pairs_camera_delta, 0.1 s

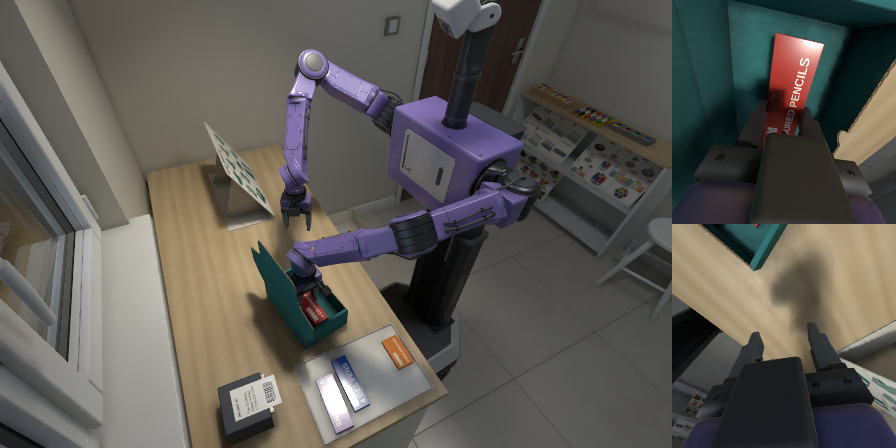R -130 3 1224, -2 73 68, -100 -7 4, 64. L -94 241 1139, -2 73 69, 82 -39 43, 46. Base. Camera 1746, 2 -73 -69

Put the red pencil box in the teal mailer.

R: position x=+0 y=+0 z=+0 | L: position x=-1 y=+20 z=+19 rotation rx=-0.1 ry=-0.1 rz=+0.3 grip=-8 | base forward=+0 left=+0 turn_left=+0.0
